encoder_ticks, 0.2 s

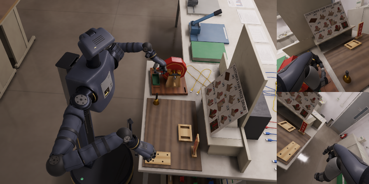R joints 73 82 -67 131 71 -66 37, 449 -293 324, 0 0 -100, 97 25 0, 46, tips 15 5 125, 15 88 125, 6 44 74, -10 40 66, -21 39 59. L joints -48 41 52 127 75 -59 9, 332 436 215, 12 -31 -94, -98 -16 -7, 3, tips 17 -31 106, 19 -56 108, 7 -44 65, -10 -43 57, -22 -42 52. Torso joints 755. Base. Camera 620 -974 1535, -21 66 -73, 95 32 2
2878,2985,1286,3535,2859,1301,2467,46,15,5,125,15,88,125,6,44,74,-10,40,66,-21,39,59,1497,2519,2642,3498,2901,1372,2149,3,17,-31,106,19,-56,108,7,-44,65,-10,-43,57,-22,-42,52,755,0,0,2048

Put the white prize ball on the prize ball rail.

2879,2985,1287,3535,2860,1300,2467,46,15,5,125,15,88,125,6,44,74,-10,40,66,-21,39,59,1488,2512,2724,3434,2953,1332,2132,0,17,-33,105,20,-51,105,7,-44,65,-11,-42,58,-21,-41,53,755,0,0,2048
